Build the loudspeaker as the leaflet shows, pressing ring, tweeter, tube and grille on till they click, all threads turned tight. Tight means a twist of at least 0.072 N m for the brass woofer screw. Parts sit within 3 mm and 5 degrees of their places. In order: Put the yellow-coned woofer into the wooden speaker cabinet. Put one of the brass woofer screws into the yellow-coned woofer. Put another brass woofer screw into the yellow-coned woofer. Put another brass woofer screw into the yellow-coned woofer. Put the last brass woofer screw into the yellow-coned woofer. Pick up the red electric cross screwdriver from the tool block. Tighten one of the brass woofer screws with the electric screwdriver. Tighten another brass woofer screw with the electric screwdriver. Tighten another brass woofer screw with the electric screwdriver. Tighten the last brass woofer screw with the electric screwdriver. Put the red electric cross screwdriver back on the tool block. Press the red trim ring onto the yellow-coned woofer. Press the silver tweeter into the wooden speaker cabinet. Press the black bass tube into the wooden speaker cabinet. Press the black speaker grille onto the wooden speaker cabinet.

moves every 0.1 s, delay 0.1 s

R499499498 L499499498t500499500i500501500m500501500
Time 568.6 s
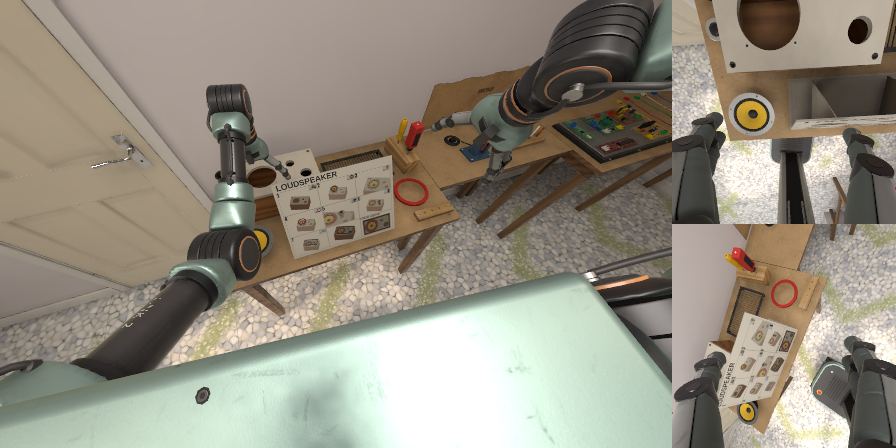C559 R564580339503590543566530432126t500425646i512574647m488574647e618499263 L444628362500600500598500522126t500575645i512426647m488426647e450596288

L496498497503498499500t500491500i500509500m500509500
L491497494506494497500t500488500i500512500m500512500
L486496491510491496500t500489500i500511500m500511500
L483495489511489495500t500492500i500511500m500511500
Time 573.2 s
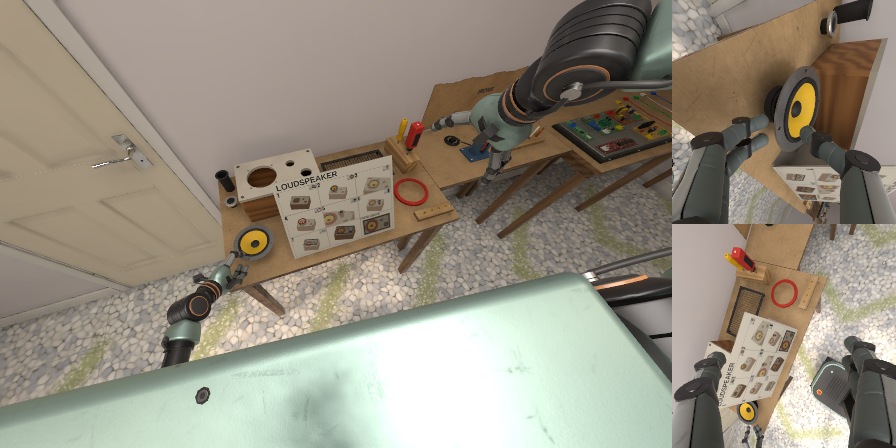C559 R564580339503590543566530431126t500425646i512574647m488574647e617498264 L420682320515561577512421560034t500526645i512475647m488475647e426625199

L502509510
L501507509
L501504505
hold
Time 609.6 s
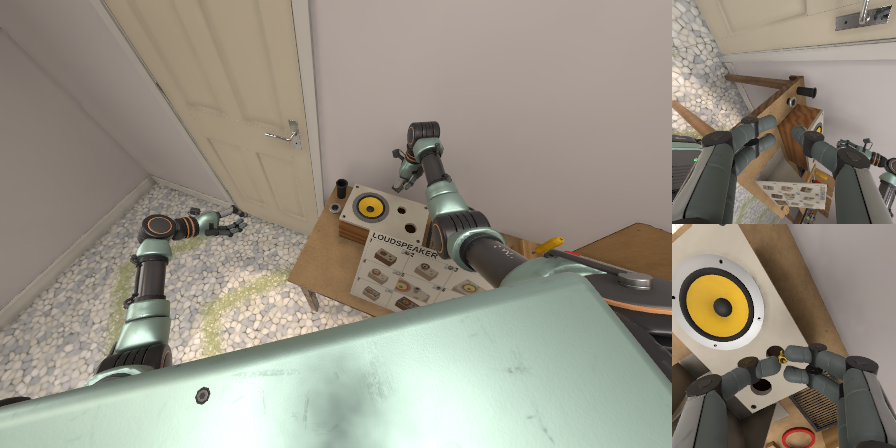C559 R562663385501600501576498565002t500488629i512509631m488507630e566607304 L421660348557561555544421543016t500517645i512484647m488483647e411622239

R500520499e499521502 L500520499e500522502
R500516499e499517502 L500516499e500518502
R500508499e499509502 L500509499e500511502
hold
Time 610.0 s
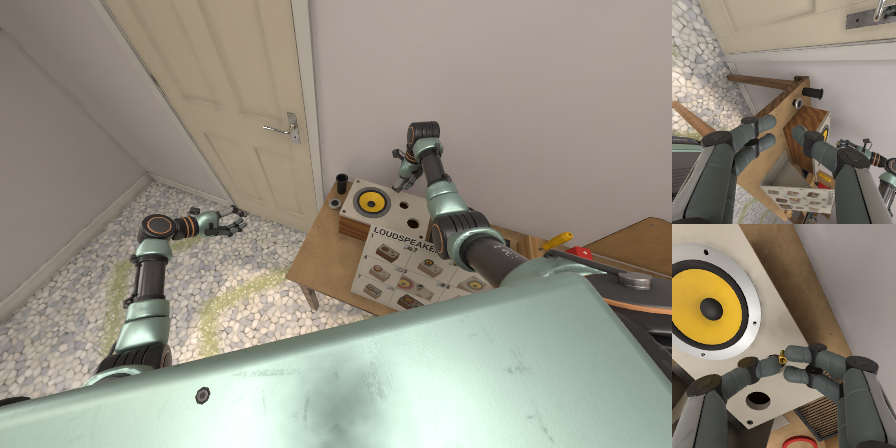C559 R562663384501600501576498565002t500488629i512509631m488507630e567607304 L421660348557561555544421543016t500517645i512484647m488483647e411622239

hold
L501499498
hold
hold
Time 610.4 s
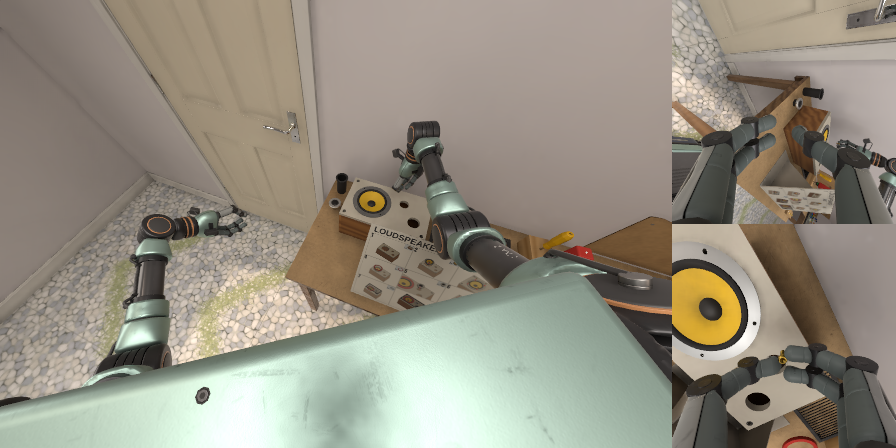C559 R562663385501600501576498565002t500488629i512509631m488507630e566607304 L421660348557561555544421543016t500517645i512484647m488483647e411622239

R498500499500495500500
R494501499500487500500
R490502499499479501500
R487503499499473501500
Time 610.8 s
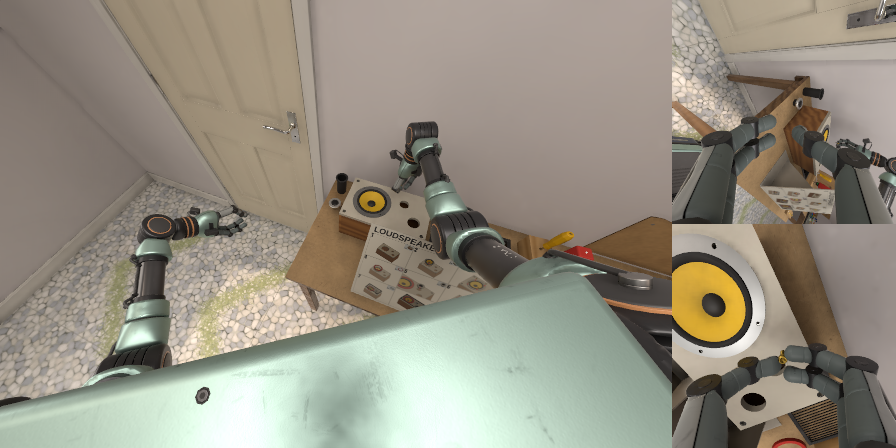C559 R560664385501600500564499577002t500488629i512509631m488507630e565606305 L421660348557561555544421543016t500517645i512484647m488483647e411622239

R486503499500470501500
R486503499500469500500
R488503499500469500500
R489503499500469500500
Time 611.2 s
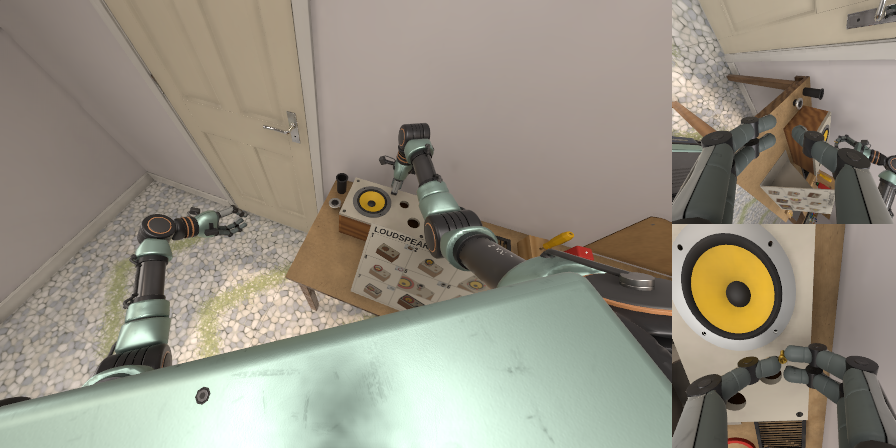C559 R554665385500600500525500597002t500488629i512509631m488507630e561606305 L421660348557561555544421543016t500517645i512484647m488483647e411622239

R492506498500475500500
R495510498500483500500
R498509498500491500500
hold
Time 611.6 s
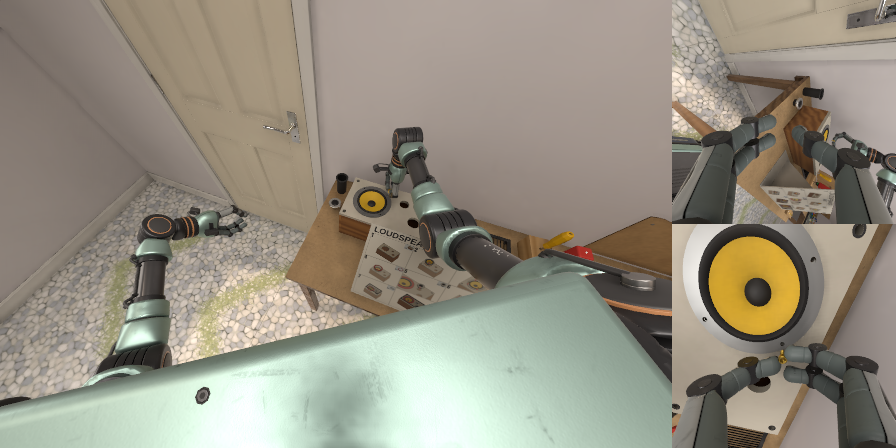C559 R552669385500600500498500600002t500488629i512509631m488507630e560607305 L421660348557561555544421543016t500517645i512484647m488483647e411622239

R500499499
hold
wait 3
R501502499500500501500
R501504499
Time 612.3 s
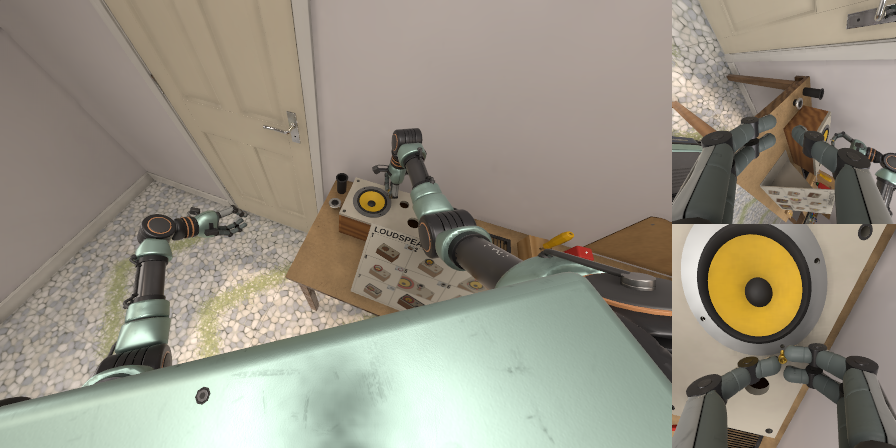C559 R551669385500600500498500600002t500488629i512509631m488507630e560606305 L421660348557561555544421543016t500517645i512484647m488483647e411622239

R501505499
R500504499
hold
R500500499
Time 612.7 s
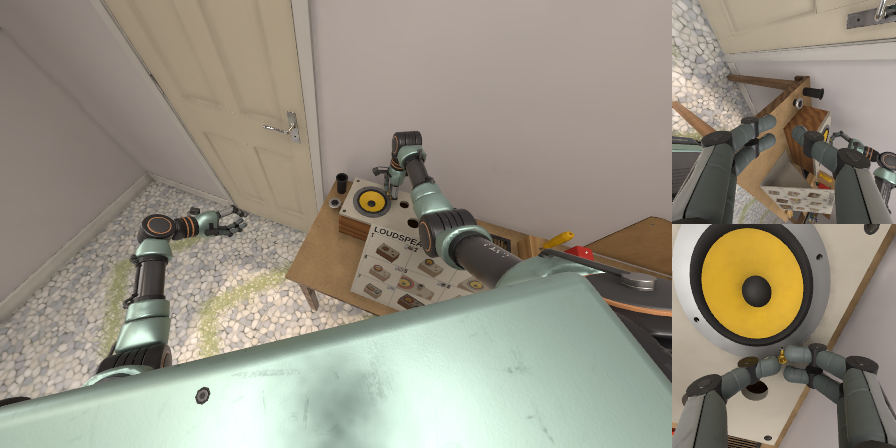C559 R552671385500600500498500600002t500488629i512509631m488507630e559606305 L421660348557561555544421543016t500517645i512484647m488483647e411622239

R500499499
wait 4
R500499498
hold
hold
hold
R501500498
R501501498
